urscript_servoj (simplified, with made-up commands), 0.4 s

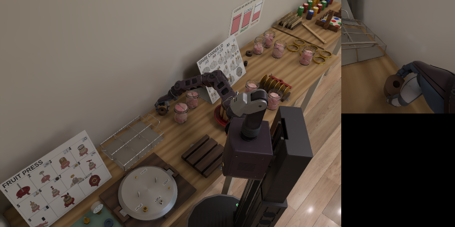R joints 63 75 -101 63 153 -27 -42, 470 -484 29, 5 34 -94, 99 -14 0, 45, tips 12 10 105, 20 67 105, 5 67 105, -8 33 53, -18 33 48. Torso joints 641. Base. Camera 258 716 1331, 9 -67 -74, -99 -13 0
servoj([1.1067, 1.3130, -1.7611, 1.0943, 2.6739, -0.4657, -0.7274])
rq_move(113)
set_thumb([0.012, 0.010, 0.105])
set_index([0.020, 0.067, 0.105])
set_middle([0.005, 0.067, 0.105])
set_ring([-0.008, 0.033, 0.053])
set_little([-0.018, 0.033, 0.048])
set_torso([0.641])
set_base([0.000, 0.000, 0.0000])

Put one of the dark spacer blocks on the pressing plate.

servoj([1.2003, 1.3626, -1.7957, 1.1631, 2.5492, -0.4810, -0.6027])
rq_move(160)
set_thumb([0.013, 0.014, 0.105])
set_index([0.020, 0.064, 0.105])
set_middle([0.005, 0.065, 0.105])
set_ring([-0.008, 0.034, 0.052])
set_little([-0.018, 0.034, 0.046])
set_base([0.000, 0.000, 0.0001])
